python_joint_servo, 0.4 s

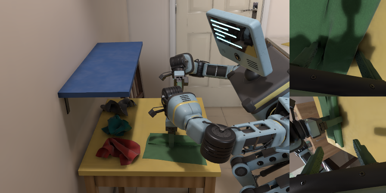R joints 119 42 -58 114 -70 63 -111, 499 -39 120, 0 82 -57, 0 -57 -82, 66. L joints 138 34 -86 103 97 -96 64, 537 136 14, 1 0 -100, -10 -100 0, 84. Torso joints 173. Base. Camera 561 1156 715, 8 -90 -44, -100 -6 -5
right.servo_j([2.070, 0.741, -1.008, 1.985, -1.219, 1.105, -1.937])
right.gripper.move(0.066)
left.servo_j([2.410, 0.585, -1.506, 1.790, 1.696, -1.679, 1.116])
left.gripper.move(0.084)
torso.move(0.173)
base.move(0.000, 0.000, 0.000)

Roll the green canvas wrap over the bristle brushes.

left.servo_j([2.427, 0.569, -1.526, 1.787, 1.707, -1.664, 1.129])
left.gripper.move(0.078)
